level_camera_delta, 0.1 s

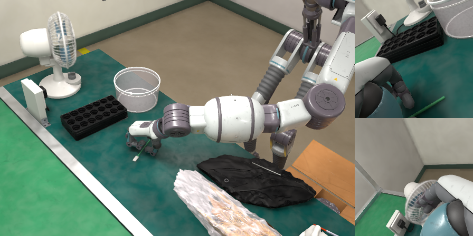R -163 537 1239, -26 60 -76, -87 20 45, 119, tips 21 -14 152, 30 130 154, 6 130 155. L -62 960 914, -6 100 3, 91 7 -42, 7, tips 24 -38 132, 26 -77 134, 9 -54 92. Camera 961, 4 66 75, 100 -6 0

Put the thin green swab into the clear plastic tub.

R500500500 L500506500500500500499t500499501i500500500m500500501
